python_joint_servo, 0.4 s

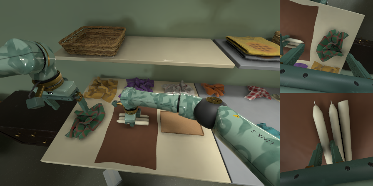R joints 74 -5 -96 67 99 -94 13, 439 80 855, 0 0 -100, 100 1 0, 22. L joints 107 71 -97 129 130 -110 93, 361 297 1065, 1 0 -100, 1 100 0, 110. Torso joints 368. Base. Head 6 46. Camera 136 8 1406, 69 7 -72, 10 -100 0
right.servo_j([1.288, -0.092, -1.672, 1.166, 1.732, -1.636, 0.219])
right.gripper.move(0.022)
left.servo_j([1.859, 1.236, -1.691, 2.259, 2.267, -1.916, 1.631])
left.gripper.move(0.110)
torso.move(0.368)
base.move(0.000, 0.000, 0.000)
head.move(0.098, 0.800)

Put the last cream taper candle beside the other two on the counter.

right.servo_j([1.303, -0.105, -1.653, 1.120, 1.756, -1.652, 0.185])
right.gripper.move(0.018)
